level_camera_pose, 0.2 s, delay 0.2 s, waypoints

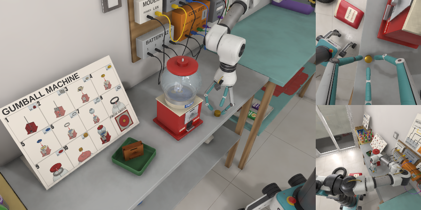R 258 763 813, 0 100 0, -46 0 89, 42, tips 0 -27 200, 24 14 199, -24 14 199. Base. Camera 802, 0 68 74, 100 0 0
R565691453500600500454500589042t500500500i500500500m500500500 B500500500

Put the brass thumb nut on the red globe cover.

R565696453500600500454500589031t500506498i494497499m506497499
